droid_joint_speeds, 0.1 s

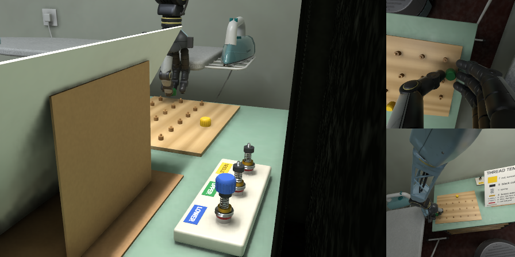R joints -30 50 24 99 -31 38 -18, 526 505 810, 0 0 -100, 1 100 0, 24, tips 0 -24 175, 30 20 177, 0 23 178, -30 18 177. Torso joints 496. Camera 843 -566 1077, -21 92 -34, 97 23 2

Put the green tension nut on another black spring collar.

[0.02, -0.07, 0.03, 0.03, 0.03, 0.04, -0.02, 0.94, 0.000, 0.000, 0.000, 0.000, 0.000, 0.000, 0.000, 0.000, 0.000, 0.000, 0.000, 0.000, 0.000]
